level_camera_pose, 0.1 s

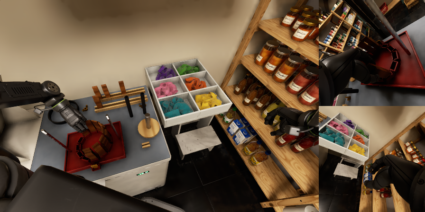R 367 417 232, -1 100 0, 13 1 99, 26, tips 13 20 105, 19 59 105, 5 59 105, -8 34 56, -18 32 50. L -367 593 332, 11 99 8, -72 2 70, 27, tips 12 -19 105, 20 -59 106, 5 -59 105, -9 -34 56, -18 -33 50. Base. Head 17 52. Camera 719, 0 79 61, 100 0 0
R592604308499600500513501599026t500500500i500500500m500500500r500500500l500500500 L408648333511599508428502570027t500500500i500500500m500500500r500500500l500500500 B500500500 E500500

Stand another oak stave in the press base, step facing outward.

R592604308499600500513501599027m500499500 L408643333506599512427496568028r500501501l500500501 E499500
